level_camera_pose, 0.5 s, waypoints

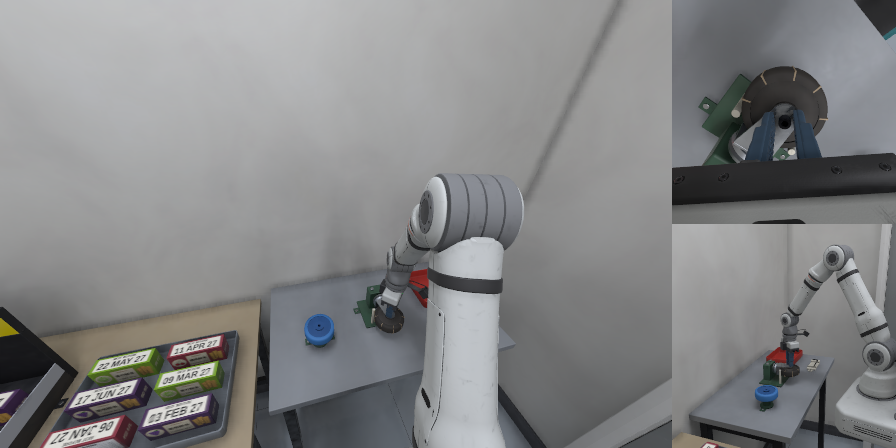R 184 640 495, -1 100 0, -51 0 -86, 19. Camera 744, 0 52 86, 100 0 0
R546660374499600500449500414019

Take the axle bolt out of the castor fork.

R546660374500600500418500442000
